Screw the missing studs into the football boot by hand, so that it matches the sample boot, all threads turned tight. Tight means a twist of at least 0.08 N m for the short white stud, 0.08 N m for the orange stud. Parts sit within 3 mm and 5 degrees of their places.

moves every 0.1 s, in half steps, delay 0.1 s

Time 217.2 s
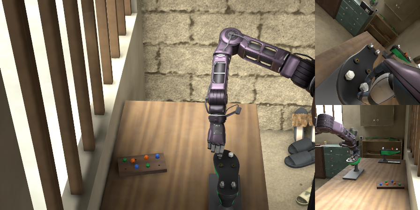C536 R547817616501600501498501400012t513522605i513557605m506536562r492534555l482533550e562747698

R504500499500406500500
R504500499498394500500
R503498497498390500500e470510425
R503498497500390500500
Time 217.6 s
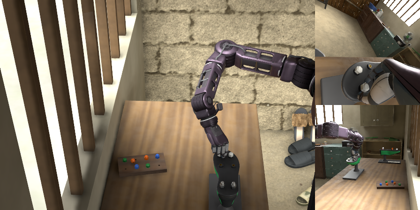C536 R547817616501600500570500429012t513522605i513557605m506536562r492534555l482533550e556757687

R502500499500394500500e478494411
R502500499500428500500
R502498500e496488472
R503498503
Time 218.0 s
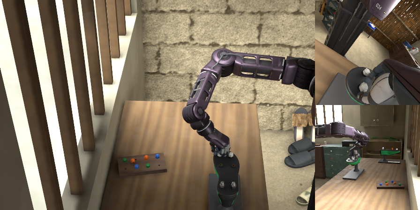C536 R547817615501600500596499473012t513522605i513557605m506536562r492534555l482533550e553756675

R501498502500500502500
hold
R502500499
R504498499502498500500t499506500i500495500
